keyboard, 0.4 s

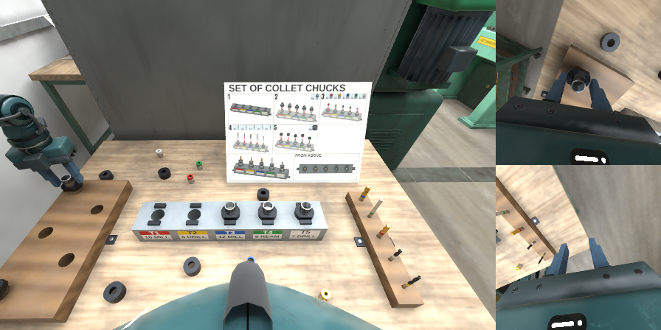R 479 339 169, 1 100 0, 97 -1 -25, 39. L -488 422 379, 0 100 -1, 97 0 26, 44. Base. Head 0 44. Camera 507, 0 69 72, 100 0 0

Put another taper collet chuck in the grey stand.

L> x30
